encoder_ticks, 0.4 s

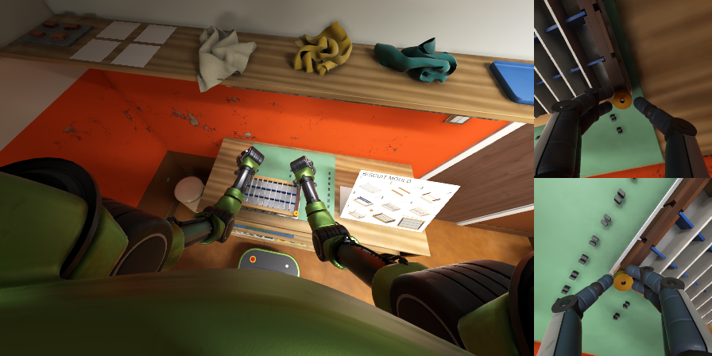R joints -20 15 68 -33 -73 -103, 555 -100 885, -7 8 -99, -64 76 10, 21, tips 0 -22 146, 12 13 147, -12 18 147. L joints -9 13 71 -39 -74 -100, 566 211 890, 0 -2 -100, 44 90 -2, 28, tips 0 24 145, 12 -21 146, -12 -22 147. Torso joints 803. Base. Camera 96 11 1789, 45 8 -89, 18 -98 0
1825,2221,2822,1668,1219,872,21,0,-22,146,12,13,147,-12,18,147,1950,2196,2858,1609,1206,914,28,0,24,145,12,-21,146,-12,-22,147,803,0,0,2048

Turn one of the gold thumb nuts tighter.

1835,2338,2647,1762,881,1525,2,0,-6,140,12,2,142,-12,3,142,1971,2361,2611,1738,841,1542,31,0,25,145,12,-23,146,-12,-23,147,803,0,0,2048
